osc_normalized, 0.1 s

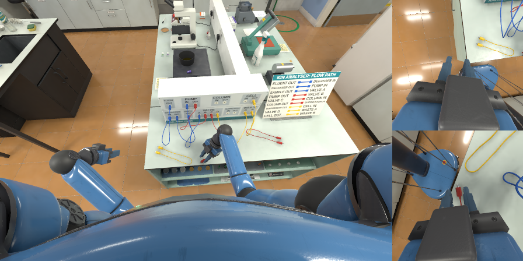R 382 -75 850, -27 44 -86, 86 51 0, 28. L 382 360 1026, 48 -15 -87, -30 -95 0, 30. Base. Camera 97 -5 1669, 50 -4 -87, -8 -100 0

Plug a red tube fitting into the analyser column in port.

[-0.001, 0.000, -0.052, 0.000, 0.000, 0.000, 0.39, 0.000, 0.000, 0.000, 0.000, 0.000, 0.000, 0.37, 0.000, 0.000, 0.000]
